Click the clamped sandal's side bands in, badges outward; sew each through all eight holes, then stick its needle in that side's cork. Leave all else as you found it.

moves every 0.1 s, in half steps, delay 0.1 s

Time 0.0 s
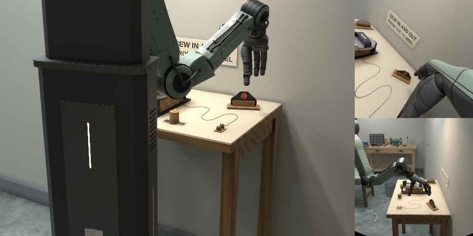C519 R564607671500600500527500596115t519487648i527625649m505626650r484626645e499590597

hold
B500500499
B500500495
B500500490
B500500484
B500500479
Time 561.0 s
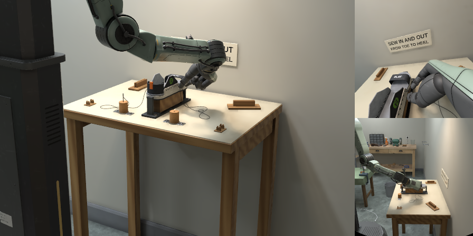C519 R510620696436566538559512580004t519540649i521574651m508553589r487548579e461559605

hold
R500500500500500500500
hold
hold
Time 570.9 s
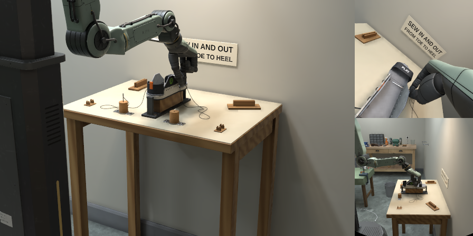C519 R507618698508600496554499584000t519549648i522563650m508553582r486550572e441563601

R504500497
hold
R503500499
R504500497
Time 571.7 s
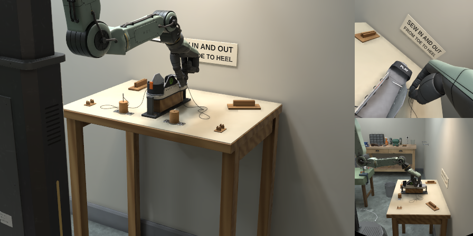C519 R508618697508600496554499584000t519549648i522563650m508553582r486550572e441563601

R504500497
hold
hold
hold
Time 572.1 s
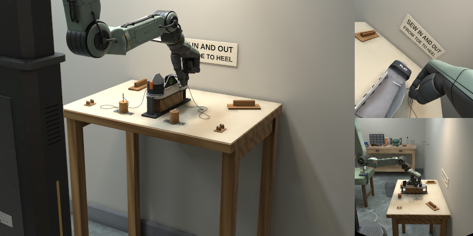C519 R509618696508600496554499584000t519549648i522563650m508553582r486550572e442563601

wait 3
R500502500
R503504499
R504506497
R504506497
R504506497
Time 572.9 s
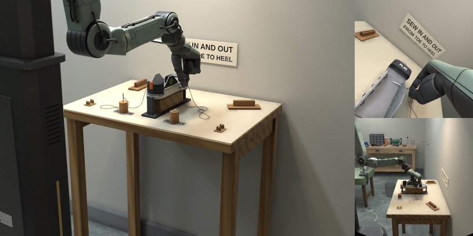C519 R510619696508600496554499584000t519549648i522563650m508553582r486550572e442563601

R503506499
R503506499
R503506499
R503504499
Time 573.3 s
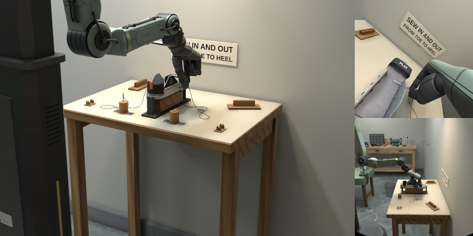C519 R511621696508600496554499584000t519549648i522563650m508553582r486550572e442563601

R501504498
R501506498
R504506497
R503504499
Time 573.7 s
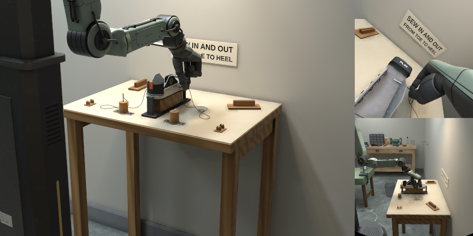C519 R511622695508600496554499584000t519549648i522563650m508553582r486550572e442563601

R503504499
R501506498
R501504498
R501504498
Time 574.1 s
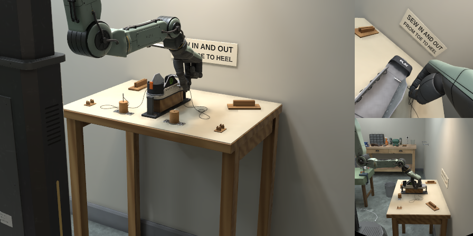C519 R511623695508600496554499584000t519549648i522563650m508553582r486550572e442563601

R503504499
R503504499
R502504501
R500504500
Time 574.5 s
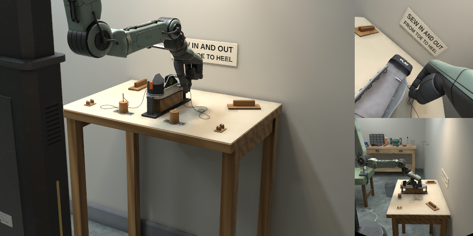C519 R512624695508600496554499584000t519549648i522563650m508553582r486550572e442563601

R501504498
R501506498
hold
R502502501
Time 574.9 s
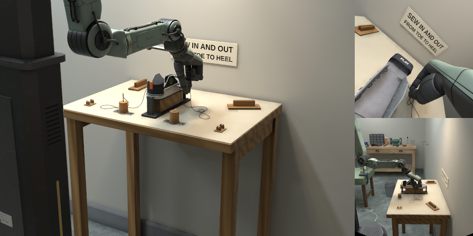C519 R512625695508600496554499584000t519549648i522563650m508553582r486550572e442563601

hold
hold
hold
hold
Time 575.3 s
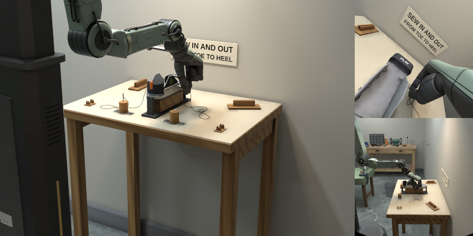C519 R512625695508600496554499584000t519549648i522563650m508553582r486550572e442563601

hold
hold
hold
R501502498
hold
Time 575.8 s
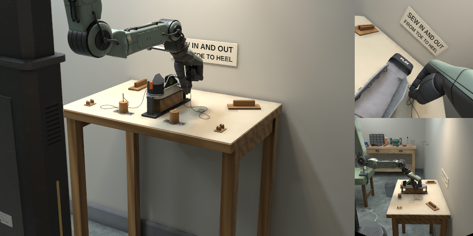C519 R512625695508600496554499584000t519549648i522563650m508553582r486550572e442563601

R501504498
hold
R502502501
R502502501
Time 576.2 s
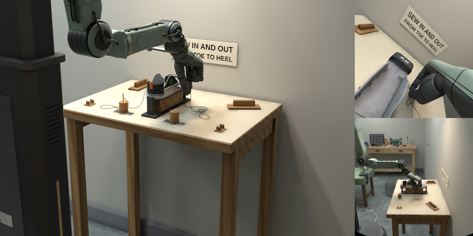C519 R512626695508600496554499584000t519549648i522563650m508553582r486550572e442563601

R501502498
R501502498
hold
hold
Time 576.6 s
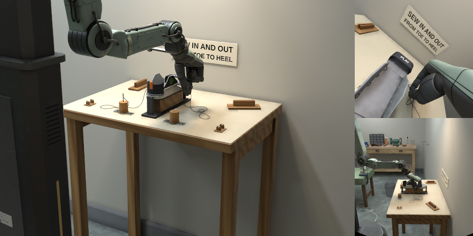C519 R513626694508600496554499584000t519549648i522563650m508553582r486550572e443563601

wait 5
Rt500502500i500498500m500500501r500500501
Rt500498500i500502500m500500504r500499504
Rt500494500i499507500m500500506r500499506
Rt500493500i499508500m500500507r500499506
Rt500494500i499507500
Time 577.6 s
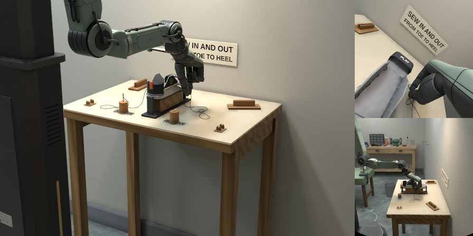C519 R513626695508600496554499584000t519547648i522565650m508553585r486549576e443563601

hold
Ri500501500
hold
hold
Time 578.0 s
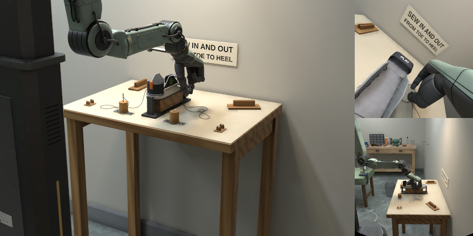C519 R513626695508600496554499584002t519541648i521572650m508553590r486549579e443563601

hold
hold
R500490500
R498480499502500501500
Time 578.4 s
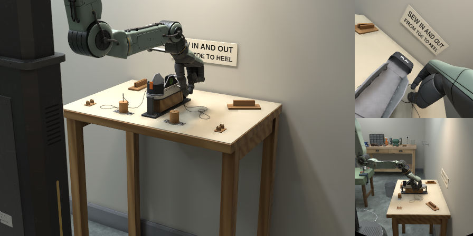C519 R513626695508600496554499584002t519541648i521572650m508553590r486549579e443563601

R496474500506500506500
R493472501510502510500
R493472501514502512500
R491476500514502512500
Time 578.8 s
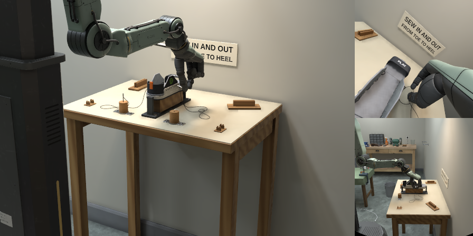C519 R512621695504600501554497584002t519541648i521572650m508553590r486549579e442563600

R493486501
R497494501
hold
hold
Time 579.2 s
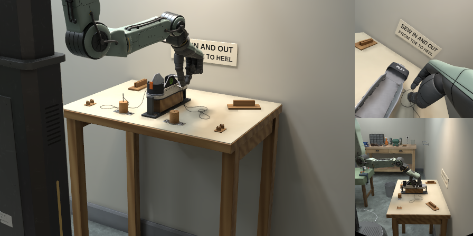C519 R510617695499600507555495583002t519541648i521572650m508553590r486549579e441563599

hold
hold
hold
R494514490
R489528483
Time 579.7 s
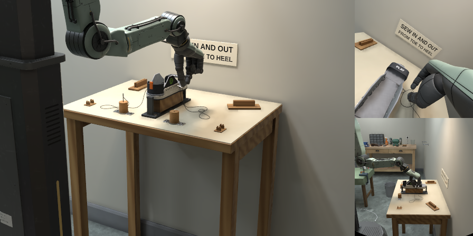C519 R510617695499600507555495583002t519541648i521572650m508553590r486549579e441563599

R488530484
R490524492
R493514501
R494504503
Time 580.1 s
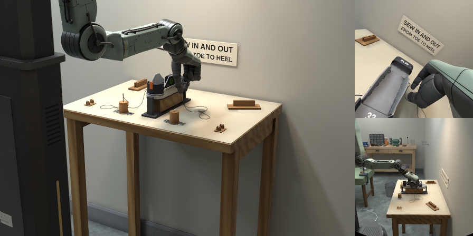C519 R508624692499600507555495583002t519541648i521572650m508553590r486549579e439564596

hold
hold
hold
hold
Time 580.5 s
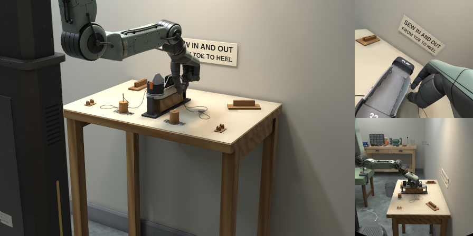C519 R507624693499600507555495583002t519541648i521572650m508553590r486549579e439564596

hold
hold
hold
hold
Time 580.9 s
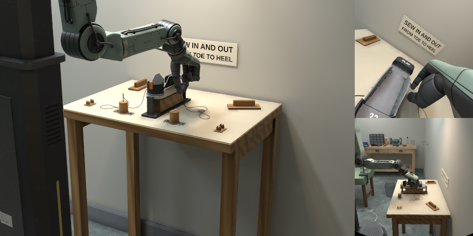C519 R507624693499600507555495583002t519541648i521572650m508553590r486549579e439564596

hold
R499498502
hold
hold
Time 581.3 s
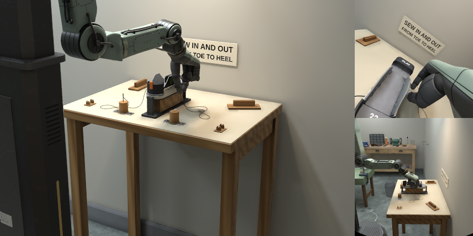C519 R507623693499600507555495583002t519541648i521572650m508553590r486549579e439564596

hold
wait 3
R501502498
hold
R502498496
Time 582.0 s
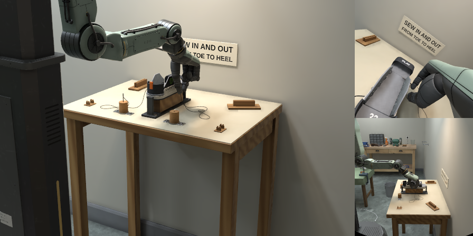C519 R507624693499600507555495583002t519541648i521572650m508553590r486549579e439564596

R505490496
R504474500
R504460509
R504454518
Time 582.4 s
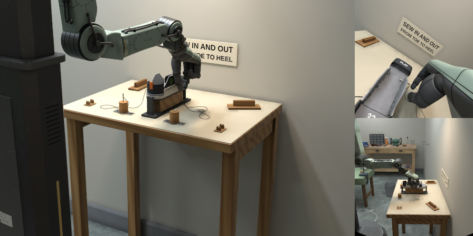C519 R508620693499600507555495583002t519541648i521572650m508553590r486549579e439564596

R502458522
R501476514
hold
hold
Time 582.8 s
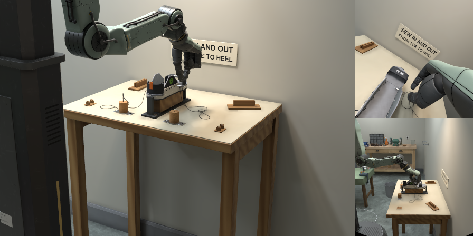C519 R508613696499600507555495583002t519541648i521572650m508553590r486549579e441563599

R500498500502500501500
hold
hold
hold
hold
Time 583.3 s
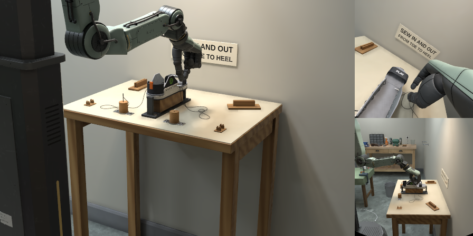C519 R508613696498600507555495583002t519541648i521572650m508553590r486549579e441563599

hold
R502506501502500513500
R504512500505500523500
R506514501508500527500
R504514500507500529500
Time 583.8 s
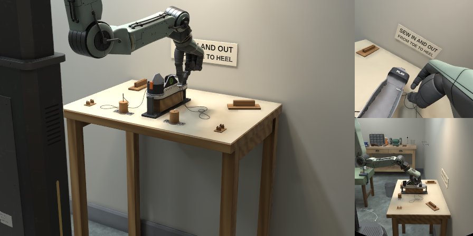C519 R508614696487599510556499583002t519541648i521572650m508553590r486549579e443563600

R504512500507502529500
R504512500509502530500
R502514501509500530500
R504514502508500527500
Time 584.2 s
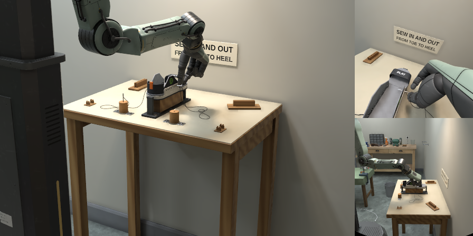C519 R508617697465592516556507583002t519541648i521572650m508553590r486549579e449562603

R504514500508500527500
R504514500508500527500
R496518503505500521500
R494518503502502513500
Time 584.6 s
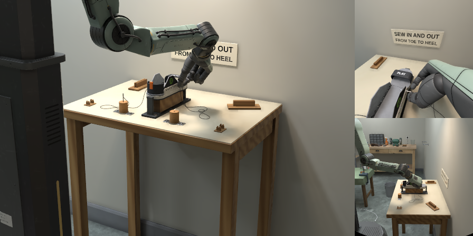C519 R508620697447582520553514584002t519541648i521572650m508553590r486549579e457559607

R494512503
hold
hold
hold
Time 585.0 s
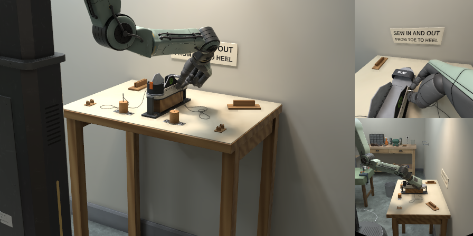C519 R507622698444580521553515583002t519541648i521572650m508553590r486549579e458559607

hold
Rt500502500i500497500
Rt500504500i500496500
Ri500496500
Rt500503500i500495500
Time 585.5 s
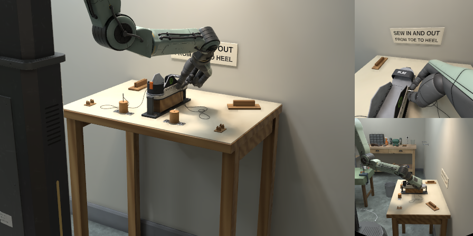C519 R507622698444580521553515583000t519543648i522569650m508553590r486549579e458559607

Rt500503500i500496500
Rt500503500i500495500
Rt500501501
Rt501503499i501495498m500500499r500500499
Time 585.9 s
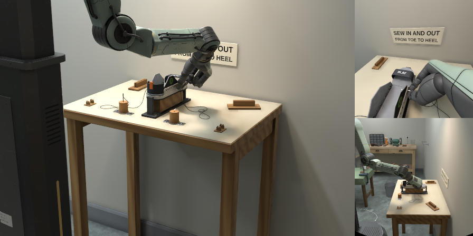C519 R507622698444580521553515583000t519546649i522565651m508553590r486549579e458559607

Rt501506498i501492497m500499496r500500496
Rt501507498i501493498
Rm500500496r500500496
Rm500500496r500500497
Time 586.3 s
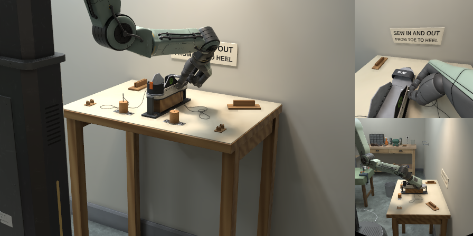C519 R507622698444580521553515583000t519546649i522564651m508552586r486549576e458559607

Rm500500496r500501497
hold
Rm500501497r500501498
hold
R501502498
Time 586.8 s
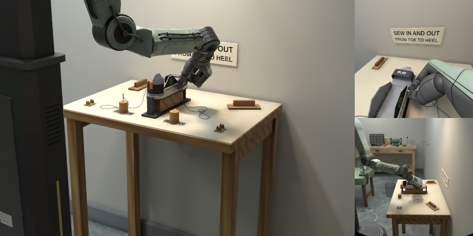C519 R507622698444580521553515583000t519546649i522563651m508552582r486550572e458559607

R501504498
R501504498
R500504500
hold
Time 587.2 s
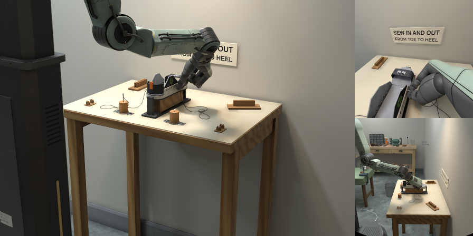C519 R507623698444580521553515583000t519546649i522563651m508553580r486550572e458559607

hold
hold
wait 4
R501500498500502500500
R499500497500506500500
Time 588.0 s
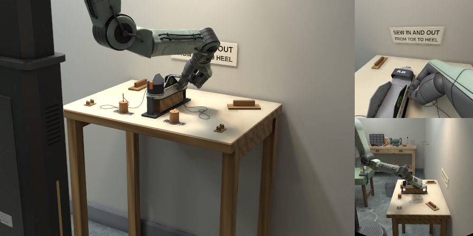C519 R507623698444580521553515583000t520545649i522563651m508553580r486550572e459559607

R500502496500510500500
R499502497500510500500
hold
hold
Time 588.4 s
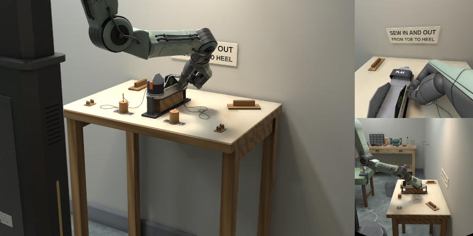C519 R507623697445580525558515580000t520546649i522563651m508553580r486550572e456560606

hold
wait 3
R501500498
hold
R500502500
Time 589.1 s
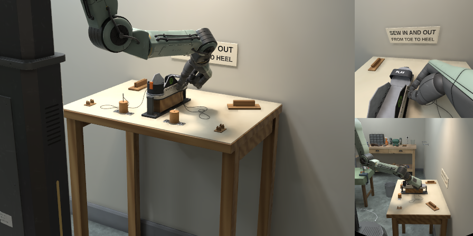C519 R507623697446580525559515579000t520546649i522563651m508553580r486550572e456560606

hold
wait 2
Rt500504499i500497499m500499502r500500502
Rt500499499i499506500m500499506r500499505
Rt500496500i499510501m499499509r500499507
